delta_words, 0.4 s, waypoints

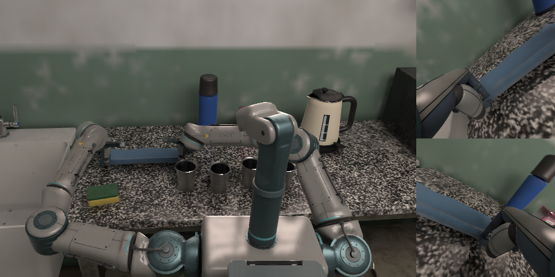R -75 772 1158, -22 97 13, 3 -13 99, 0, tips 16 36 122, 18 50 119, 7 33 72, -8 29 66, -17 30 59. L -333 773 1129, -1 99 13, 10 13 -99, 0, tips 17 -37 121, 17 -52 120, 7 -33 72, -8 -29 66, -17 -31 58. Camera 804, 2 51 86, 100 -3 0

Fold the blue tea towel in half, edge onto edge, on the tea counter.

R right 1 down 1 near 3 tipnear 1 open 5t499490500i498517503m500502511r499501507l500501508 L left 1 down 2 near 4 tipnear 1 open 5t498511501i498485503m500498511r499499506l499500507
